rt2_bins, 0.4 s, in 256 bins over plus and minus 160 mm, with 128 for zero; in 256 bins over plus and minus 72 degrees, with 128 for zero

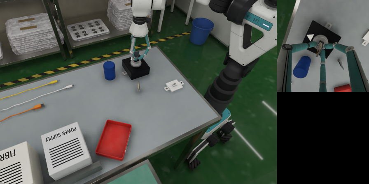R 452 -314 99, 0 0 -100, 15 99 0, 20, tips 0 -27 200, 9 6 200, -9 6 200. Base. Camera 900 269 729, -40 -49 -78, -81 58 5

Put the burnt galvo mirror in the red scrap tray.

0 128 128 128 128 129 128 238 128 133 128 124 126 128 132 126 128 128 128 128
